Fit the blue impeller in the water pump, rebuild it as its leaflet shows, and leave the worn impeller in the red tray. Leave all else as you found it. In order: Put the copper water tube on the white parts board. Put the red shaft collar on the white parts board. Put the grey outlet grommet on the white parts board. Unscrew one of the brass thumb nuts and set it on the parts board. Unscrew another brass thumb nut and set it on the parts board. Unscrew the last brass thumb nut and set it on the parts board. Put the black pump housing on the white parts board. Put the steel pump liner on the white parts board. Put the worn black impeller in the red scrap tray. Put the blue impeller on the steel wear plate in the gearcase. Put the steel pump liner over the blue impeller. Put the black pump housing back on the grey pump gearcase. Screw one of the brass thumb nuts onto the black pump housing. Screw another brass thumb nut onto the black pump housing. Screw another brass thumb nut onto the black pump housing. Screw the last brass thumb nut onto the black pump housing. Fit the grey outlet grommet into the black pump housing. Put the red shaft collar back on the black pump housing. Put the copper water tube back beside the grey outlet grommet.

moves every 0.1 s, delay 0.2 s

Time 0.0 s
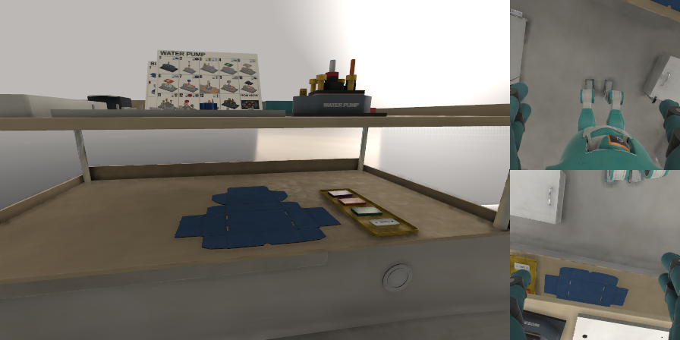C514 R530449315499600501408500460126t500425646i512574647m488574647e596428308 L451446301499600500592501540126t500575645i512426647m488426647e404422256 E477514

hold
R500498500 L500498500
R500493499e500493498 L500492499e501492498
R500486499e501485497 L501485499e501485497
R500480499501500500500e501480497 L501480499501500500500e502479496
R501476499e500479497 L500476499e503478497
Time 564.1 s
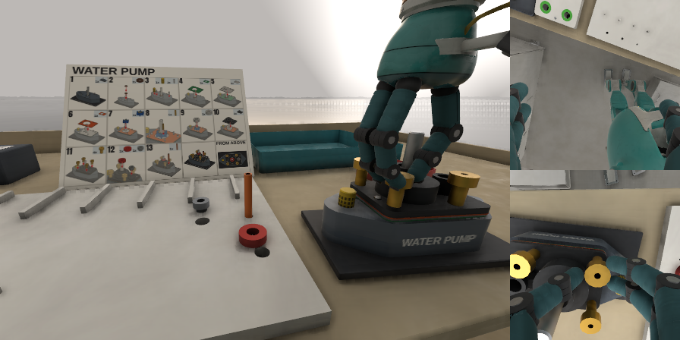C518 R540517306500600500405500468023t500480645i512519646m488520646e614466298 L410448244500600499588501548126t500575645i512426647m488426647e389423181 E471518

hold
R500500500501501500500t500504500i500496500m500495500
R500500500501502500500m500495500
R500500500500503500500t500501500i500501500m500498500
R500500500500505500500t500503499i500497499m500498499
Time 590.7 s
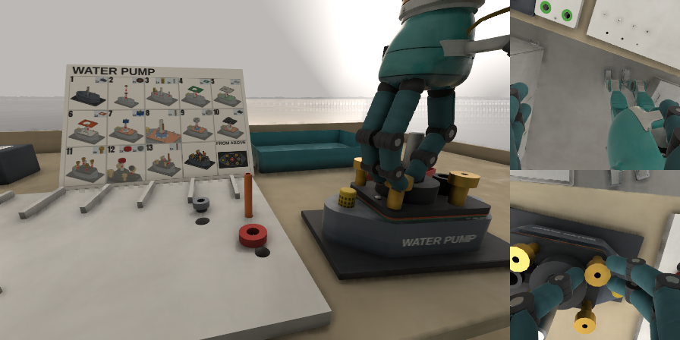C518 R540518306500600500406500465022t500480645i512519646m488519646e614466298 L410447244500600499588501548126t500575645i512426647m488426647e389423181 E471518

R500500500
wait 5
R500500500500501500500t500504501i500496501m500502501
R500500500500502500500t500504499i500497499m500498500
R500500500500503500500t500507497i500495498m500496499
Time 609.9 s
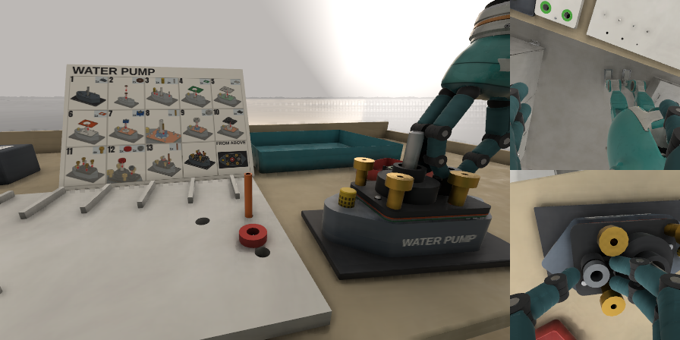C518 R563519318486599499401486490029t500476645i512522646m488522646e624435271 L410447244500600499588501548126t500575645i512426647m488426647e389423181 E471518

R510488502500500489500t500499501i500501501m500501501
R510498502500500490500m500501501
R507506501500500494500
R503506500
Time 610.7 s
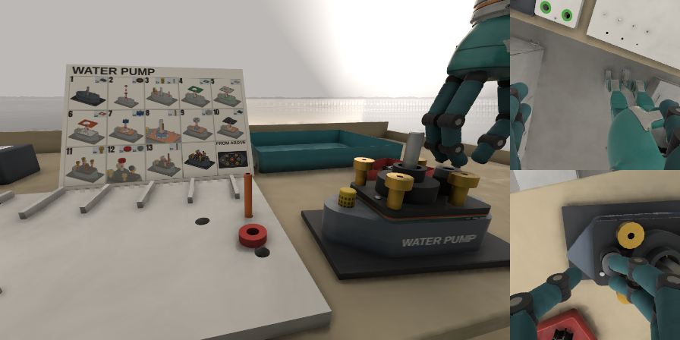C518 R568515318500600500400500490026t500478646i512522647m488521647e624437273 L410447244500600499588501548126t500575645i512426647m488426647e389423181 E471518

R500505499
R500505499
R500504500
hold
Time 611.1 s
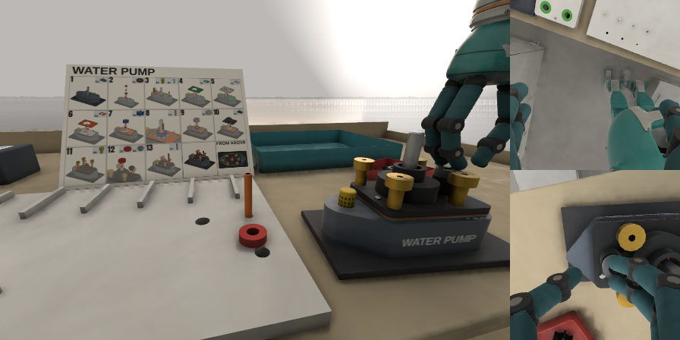C518 R568516318500600500400500490026t500478646i512521647m488521647e624437273 L410447244500600499588501548126t500575645i512426647m488426647e389423181 E471518

R501503500500501499500
Rm500501500
hold
R501501501t500496500i500504500m500505500
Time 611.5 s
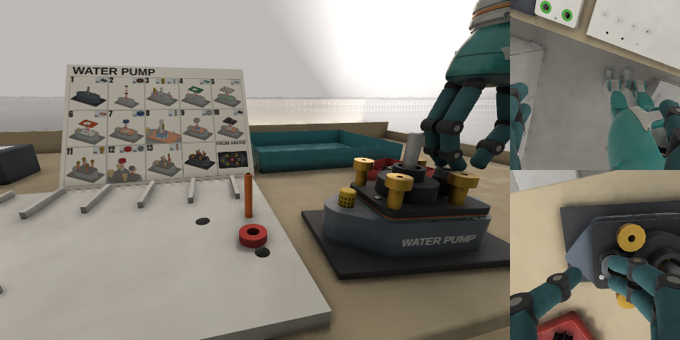C518 R568516318500600500400500491025t500478646i512521647m488521647e624437274 L410448244500600499588501548126t500575645i512426647m488426647e389423182 E471518

R501491501t500490500i500512500m500512500
R499478500i500513500m500514500
R493464499i500507500m500507500
R484458499i500501500m500501500
R471466497500499500500t500499500
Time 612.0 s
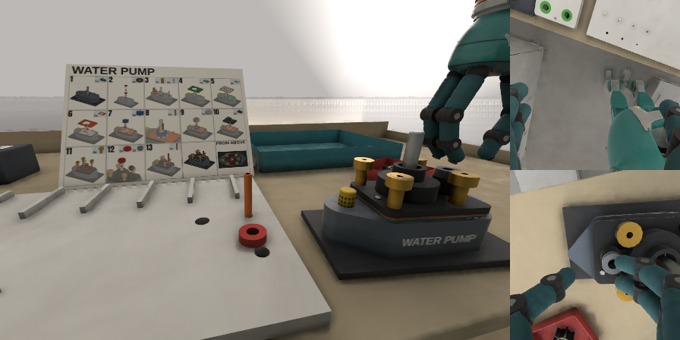C518 R567510318500600500400500491045t500470646i512531647m488532646e624435272 L410447244500600499588501548126t500575645i512426647m488426647e389423181 E471518

R459478496500498500500e490551551
R451492495500498500500e475558563
R445505494500497500500e459551561
R442517493500497500500e452535551
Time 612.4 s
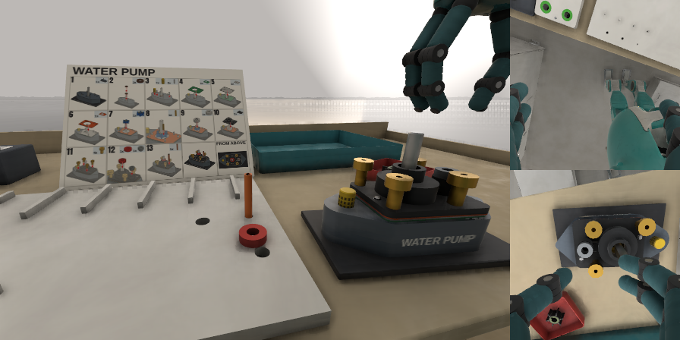C518 R556497316500600500401500489046t500468646i512531647m488532646e623448284 L410448244500600499588501548126t500575645i512426647m488426647e389423182 E471518

R443521492500497500500e452521539
R446527492500497500500e453515531
R449531493500497501500e454518525
R451534493500497501500
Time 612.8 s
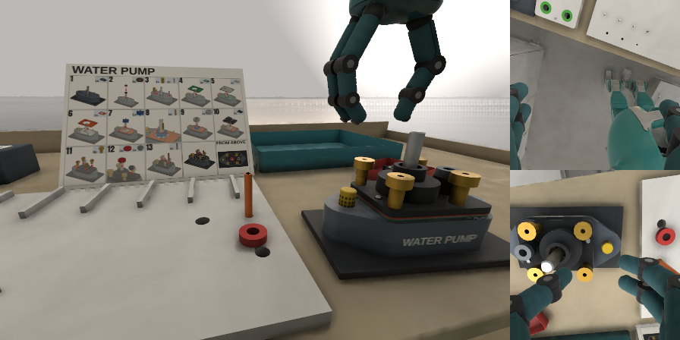C518 R528504313501600500401501484046t500468646i512531647m488531646e598465309 L410447243500600499588501548126t500575645i512426647m488426647e389423181 E471518

R453536494500497501500
R460534494
R468532495500499501500
R479527497
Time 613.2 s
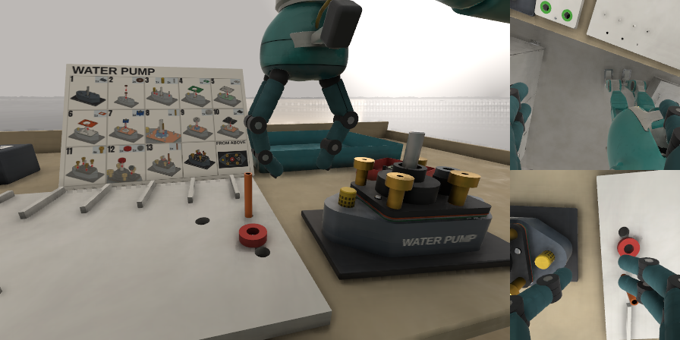C518 R509517310501600500402501481046t500468646i512531647m488531646e582474316 L410447244500600499588501548126t500575645i512426647m488426647e389423182 E471518

R489520498
R495511499
hold
hold
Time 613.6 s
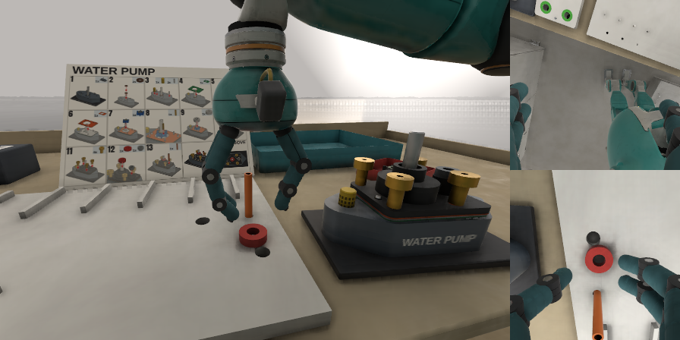C518 R499529309501600500402500480046t500468646i512531647m488531646e572482317 L410447244500600499588501548126t500575645i512426647m488426647e389423182 E471518

R501505500
R501511500501499500500
R500513500
R500511500
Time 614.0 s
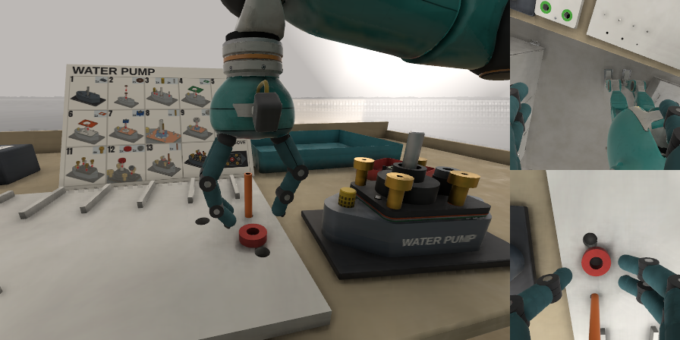C518 R499531309500600500402500480046t500468646i512531647m488531646e573483317 L410447244500600499588501548126t500575645i512426647m488426647e389423182 E471518

R500510500
R500509500
R500505500
hold
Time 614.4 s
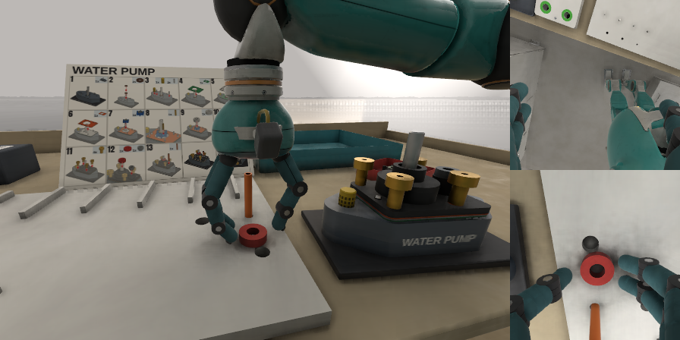C518 R498536309500600501402500479046t500468646i512531647m488531646e573485317 L410447244500600499588501548126t500575645i512426647m488426647e389423182 E471518

hold
Rt500509500i500491500m500492500
Rt500512500i500488500m500488500
Rt500511500i500489500m500488500
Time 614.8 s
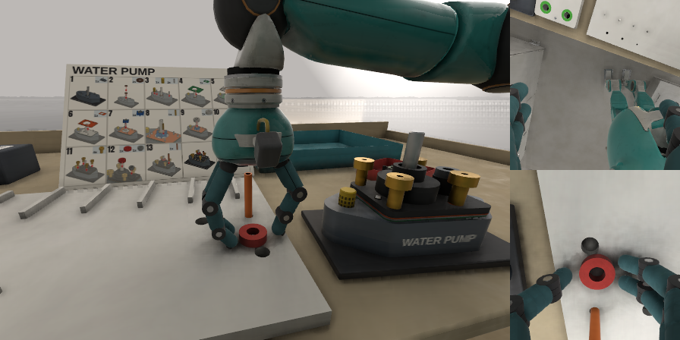C518 R498537309500600501402500479045t500468646i512531647m488531646e573486317 L410447244500600499588501548126t500575645i512426647m488426647e389423181 E471518

Rt500504499i500497499m500497499
Rt500508496i500494497m500496498
Rt500514494i500490496m500491497
Rt500514495i500489497m500490497
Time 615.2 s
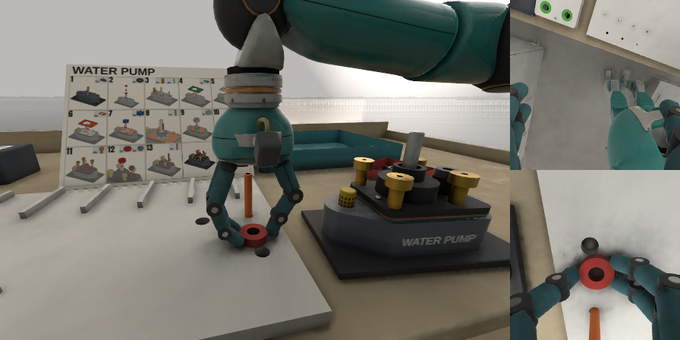C518 R498537309500600501402500479029t500477645i512523647m488523646e573486317 L410447244500600499588501548126t500575645i512426647m488426647e389423182 E471518

Rt500514496i500488497m500489497
hold
hold
Rt500514495
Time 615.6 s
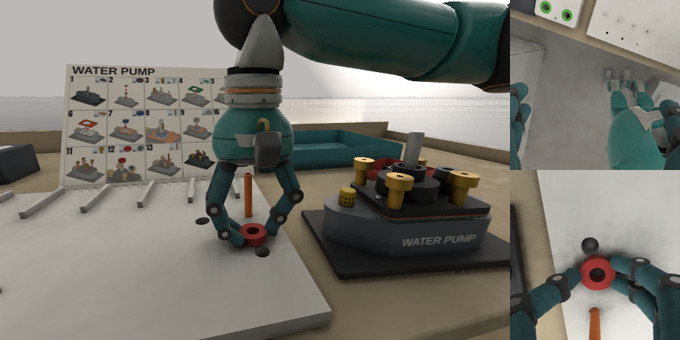C518 R498537309500600501402500479028t500478645i512523646m488523646e573486317 L410447244500600499588501548126t500575645i512426647m488426647e389423182 E471518

R502494500
R505484501
R513473502500505500500
R525465503500514500500
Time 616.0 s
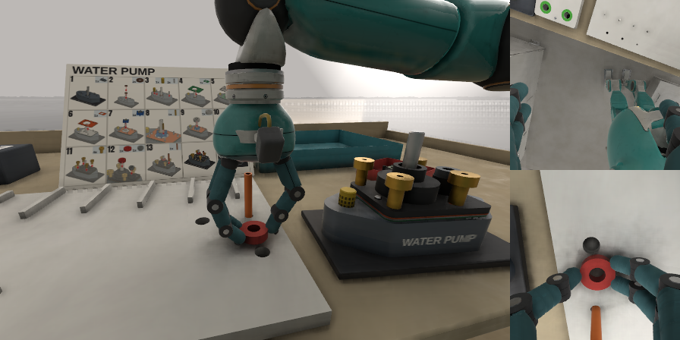C518 R499534309500600501402500479028t500478645i512523646m488523646e574484317 L410447244500600499588501548126t500575645i512426647m488426647e389423181 E471518

R533463505500524500500
R537467505500534500500
R537472505499540499500e537474488
R536476505499541499500
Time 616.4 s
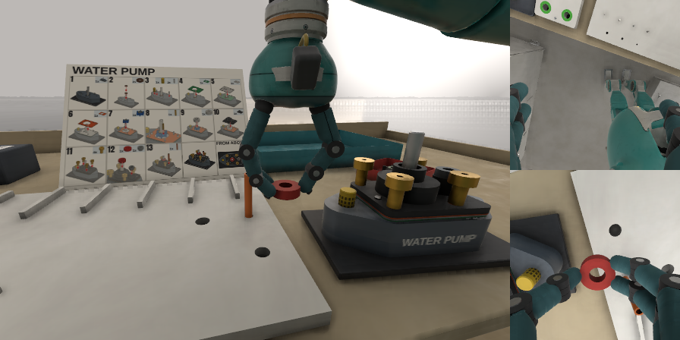C518 R511520310500600501400500506028t500478645i512523646m488523646e583477316 L410447244500600499588500548126t500575645i512426647m488426647e389423181 E471518

R534478504500540500500
R533480504500540500500
R533482505500540499500
R534483505500541499500
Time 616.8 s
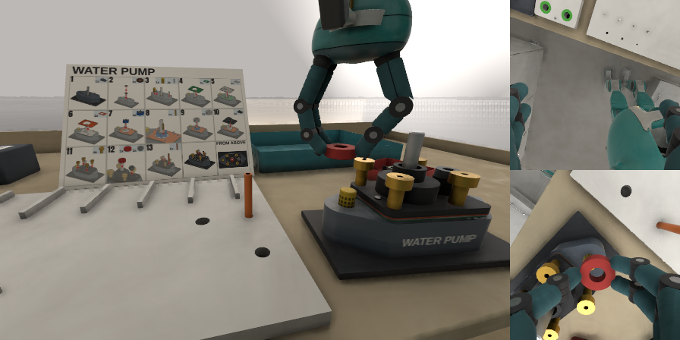C518 R528508313499600500428499569028t500478645i512523646m488523646e602464307 L410447244500600499588500548126t500575645i512426647m488426647e389423181 E471518

R533485504500538499500
R531488504500534499500
R526493504500525500500
R519500503500514500500
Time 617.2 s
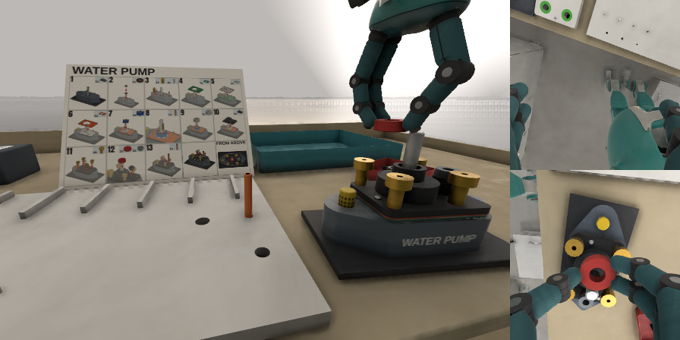C518 R543502315500600500477500597028t500478645i512523646m488523646e614454296 L410447244500600499588500548126t500575645i512426647m488426647e389423181 E471518

R511503502500506500500
R505502500
hold
hold
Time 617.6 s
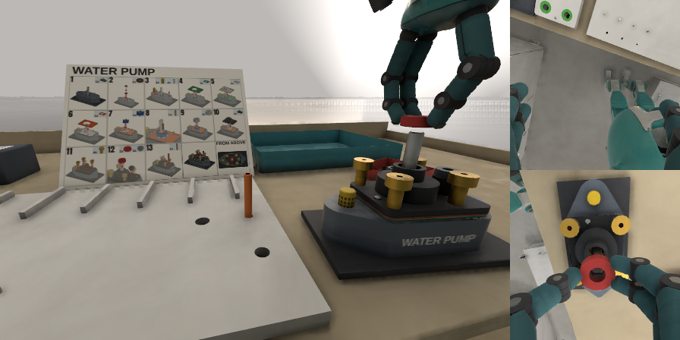C518 R548502315500600500491500600028t500478645i512523646m488523646e619451290 L410447244500600499588501548126t500575645i512426647m488426647e389423182 E471518

hold
R500501501
R500503501
R500505501
R500505500
R500505500
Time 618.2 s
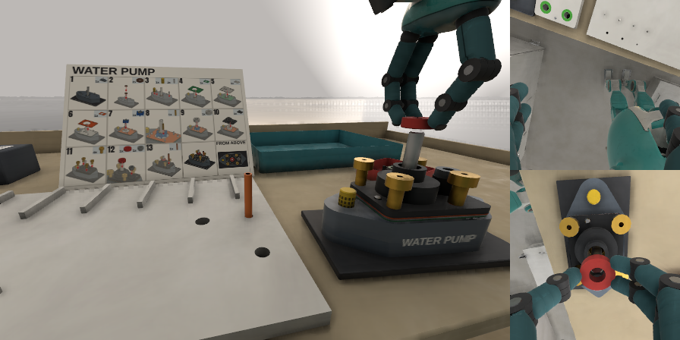C518 R549503316500600500490500600028t500478645i512523646m488523646e619451290 L410447244500600499588501548126t500575645i512426647m488426647e389423181 E471518

R500506500
R500506500
R500505500
R500505500
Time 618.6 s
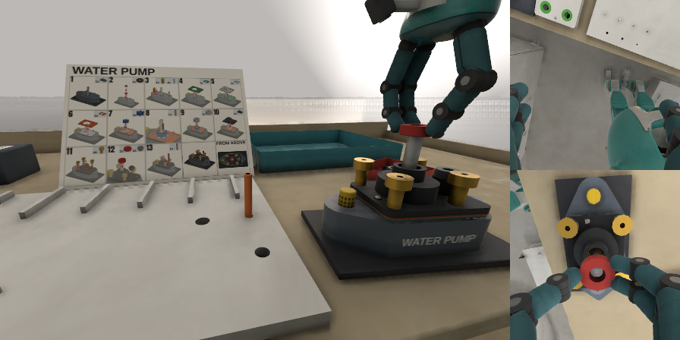C518 R549505316500600500490500600028t500478645i512523646m488523646e619451290 L410447244500600499588501548126t500575645i512426647m488426647e389423181 E471518

R500505500
R500505500
R500506500
R500506500
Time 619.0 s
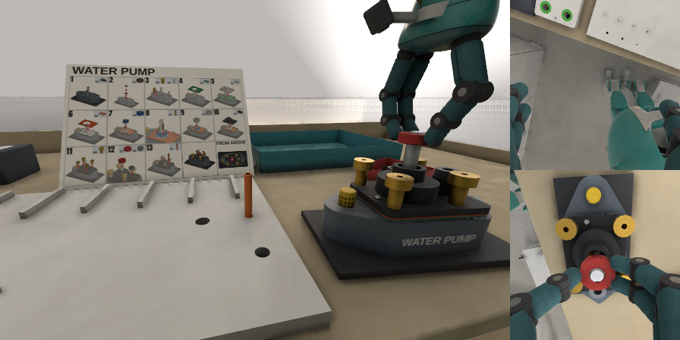C518 R549507316500600500490500600028t500478645i512523646m488523646e619452290 L410447244500600499588501548126t500575645i512426647m488426647e389423182 E471518

R500505500
R500505500
R500505500
R500505500
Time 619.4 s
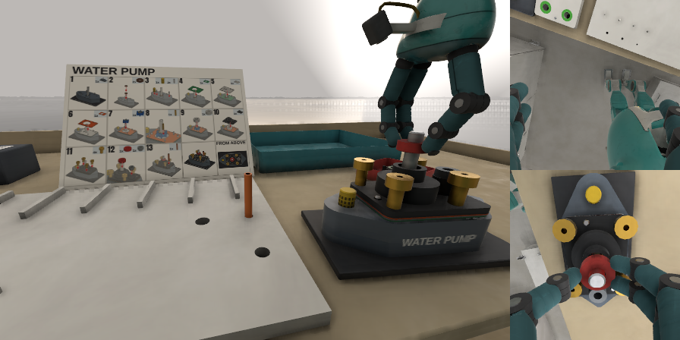C518 R549510316500600500490500600028t500478645i512523646m488523646e619452290 L410447244500600499588501548126t500575645i512426647m488426647e389423181 E471518

R500505500
R500505500
R500505500
R500505500
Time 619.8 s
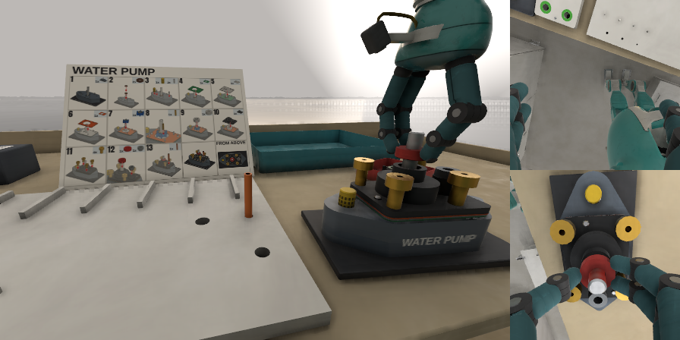C518 R549512316500600500490500600028t500478645i512523646m488523646e619453290 L410447244500600499588501548126t500575645i512426647m488426647e389423181 E471518

R500505500
R500504500
hold
hold
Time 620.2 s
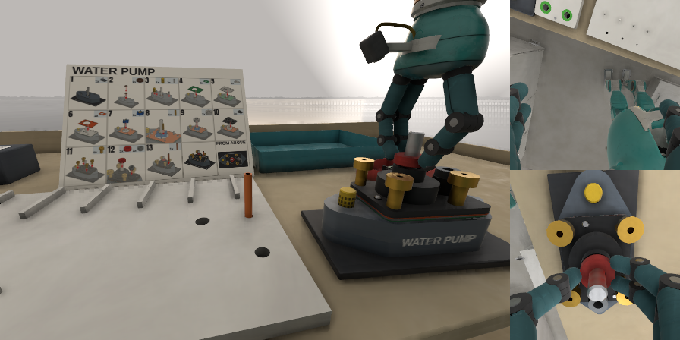C518 R549515316500600500490500600028t500478645i512523646m488523646e619454291 L410447244500600499588501548126t500575645i512426647m488426647e389423181 E471518

Rt500510497i500491498m500492498
Rt500503499i500497499m500497499
Rt500499500i500501500m500501500
Rt500498500i500502500m500502500
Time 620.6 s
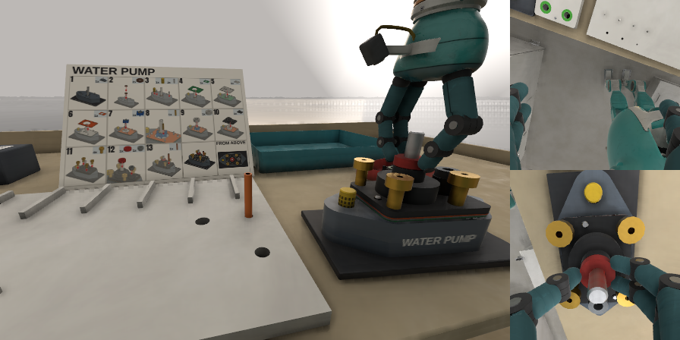C518 R549515316500600500490500600028t500477645i512523647m488523646e619454291 L410447244500600499588501548126t500575645i512426647m488426647e389423182 E471518

Rt500497500i500503500m500503500
Rt500496500i500504500m500504500
Rt500493500i500506500m500506500
hold
hold
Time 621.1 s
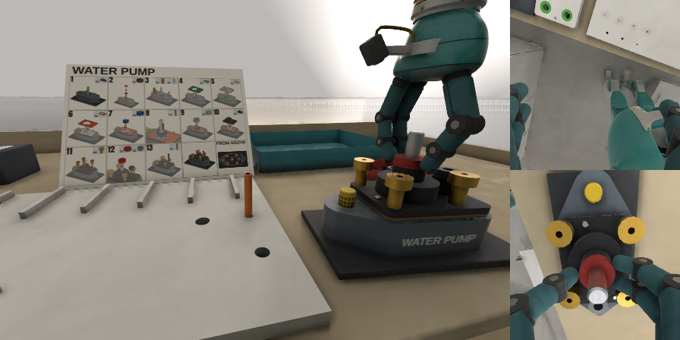C518 R549515316500600500490500600037t500473645i512527647m488527646e619454291 L410447244500600499588501548126t500575645i512426647m488426647e389423181 E471518

hold
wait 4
R500499500
R500494500
R500490500
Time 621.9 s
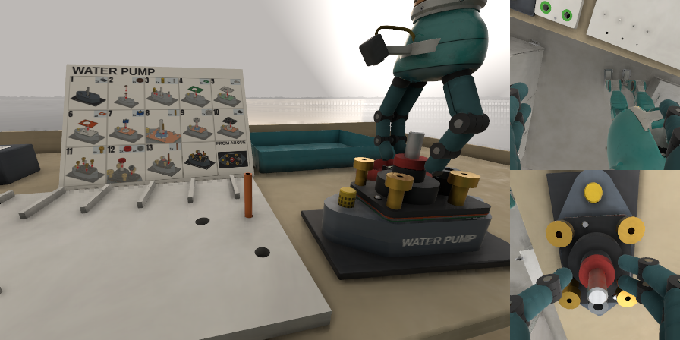C518 R549515316500600500490500600046t500468645i512531647m488531646e619454291 L410447244500600499588501548126t500575645i512426647m488426647e389423181 E471518

R500490500
R500492500
R500495501
hold
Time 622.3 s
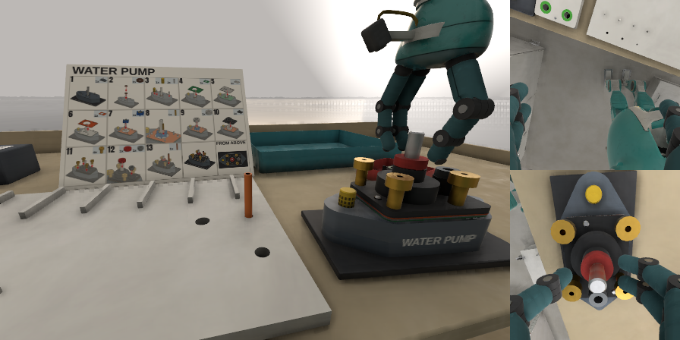C518 R549511316500600500490500600046t500468645i512531647m488531646e619453290 L410447244500600499588501548126t500575645i512426647m488426647e389423181 E471518

hold
hold
R500490499t500508500i500491500m500492500
R498480500t500512500i500488500m500488500
R487477502t500501500i500499500m500499500
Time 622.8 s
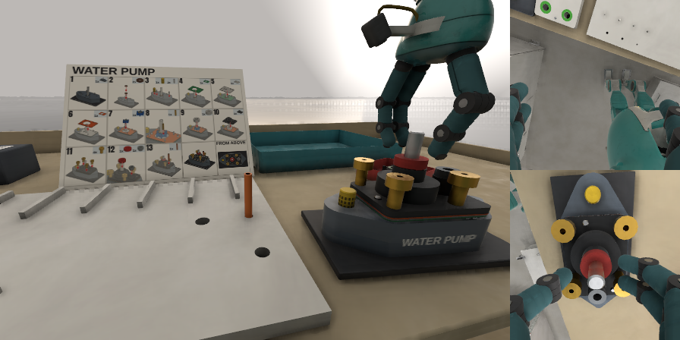C518 R549510316500600500490500600046t500468645i512531647m488531646e619453290 L410447244500600499588501548126t500575645i512426647m488426647e389423181 E471518

R474481504t500506498i500495499m500495499
R459494506t500501500i500499500m500499500e464519537
R448506507t500507499i500494499m500494499
R444512507t500510497i500491498m500492498
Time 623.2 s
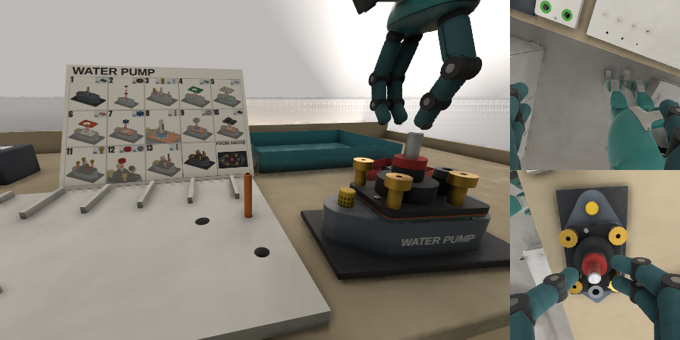C518 R540501317500600500490500600029t500477645i512523646m488523646e609457301 L410447244500600499588501548126t500575645i512426647m488426647e389423182 E471518

R446516507t500501500i500498500m500498500
R447518507t500501500i500498500m500499500
R449520506t500505499i500496499m500496499
R455521505t500498502i500502501m500501501
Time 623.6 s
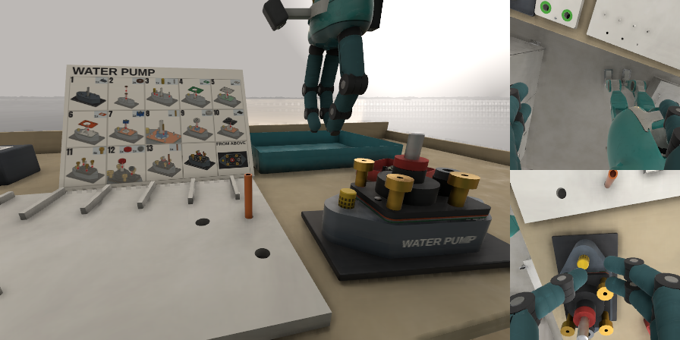C518 R516507320501600499490501600018t500483644i512517646m488518645e586467314 L410448244500600499588501548126t500575645i512426647m488426647e389423181 E471518

R464520505t500496502
R478517503
R489513501
R496508501
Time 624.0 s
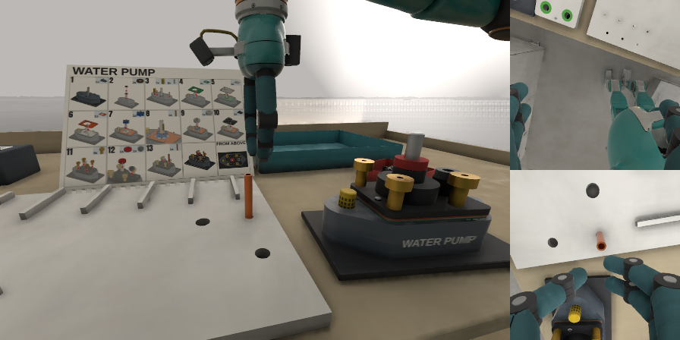C518 R499515322501600500490501600018t500482645i512518646m488518646e573472318 L410448244500600499588501548126t500575645i512426647m488426647e389423181 E471518

hold
hold
hold
R500505499
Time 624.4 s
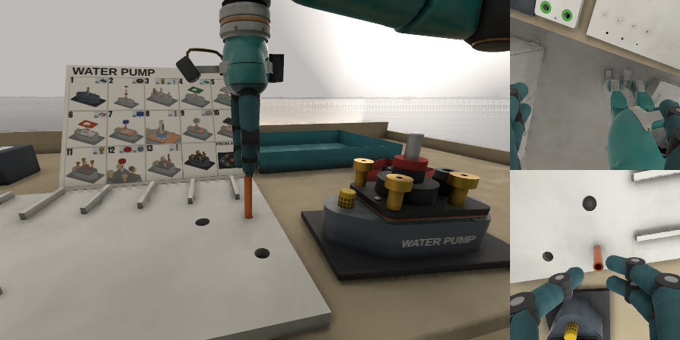C518 R496519322500600500490500600022t500480646i512519647m488519646e570474318 L410448244500600499588501548126t500575645i512426647m488426647e389423181 E471518

R500511499
R500513500
R500511500
R500510500
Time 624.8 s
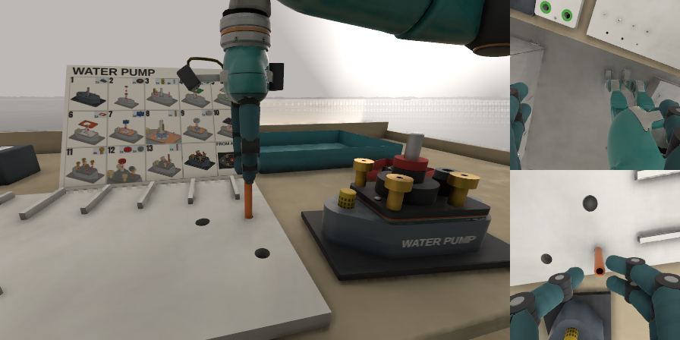C518 R496522322500600500490500600022t500480646i512519647m488519646e570476318 L410448244500600499588501548126t500575645i512426647m488426647e389423181 E471518

R500509500
R500505500
hold
hold
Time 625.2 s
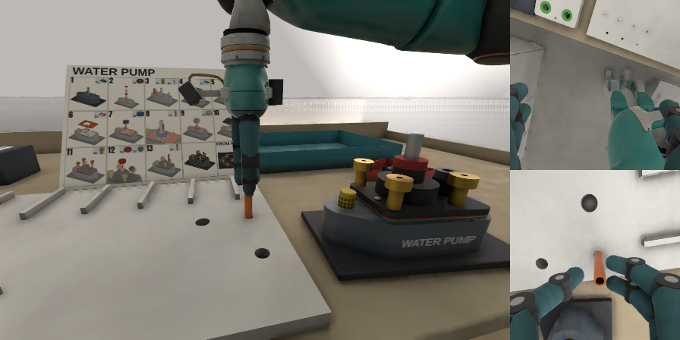C518 R496526322500600500490500600022t500480646i512519647m488519646e570478318 L410448244500600499588501548126t500575645i512426647m488426647e389423181 E471518

Rt500504500i500496500m500496500
Rt500505500i500495500
Rt500505500i500495500m500495500
Rt500505500i500495500m500495500
Rt500505500i500495500m500495500
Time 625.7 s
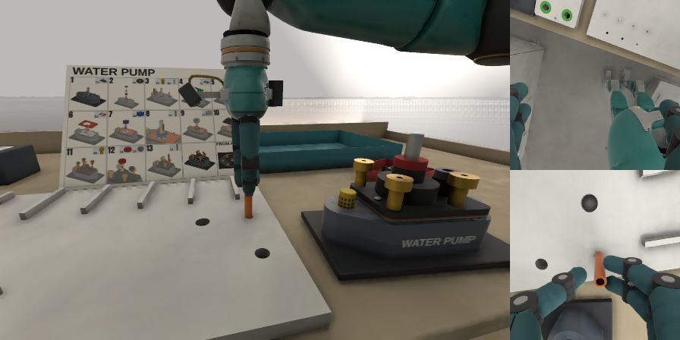C518 R496526322500600500490500600015t500484646i512516647m488516646e570478318 L410448244500600499588501548126t500575645i512426647m488426647e389423181 E471518

Rt500505500i500494500m500495500
Rt500505500i500494500m500495500
Rt500505500i500494500m500495500
Rt500502499i500498499m500499499
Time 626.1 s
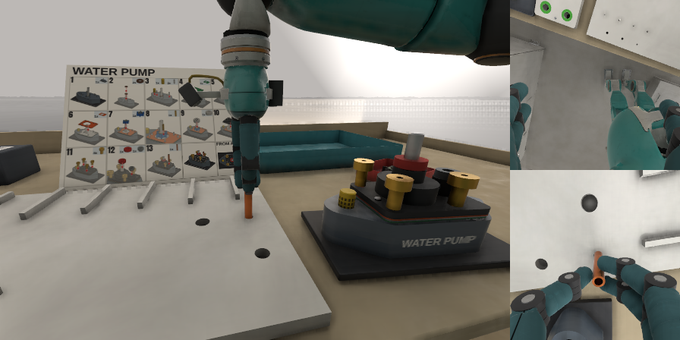C518 R496526322500600500490500600003t500490646i512509647m488510647e570478318 L410448244500600499588501548126t500575645i512426647m488426647e389423181 E471518

Rt500503498i500498498m500498498
hold
Rt500505498i500496498m500496499
Ri500496499
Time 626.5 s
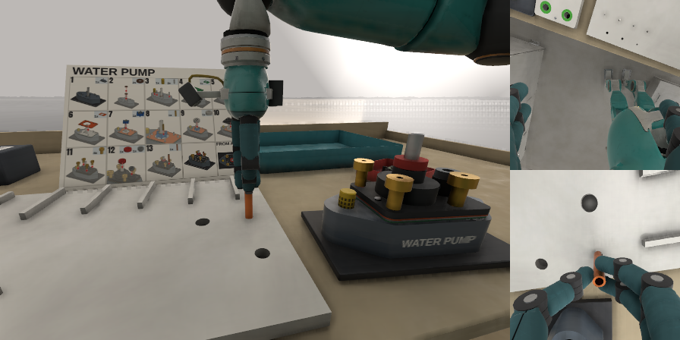C518 R496526322500600500490500600001t500491646i512508647m488509646e570478318 L410448244500600499588501548126t500575645i512426647m488426647e389423181 E471518

hold
hold
hold
hold
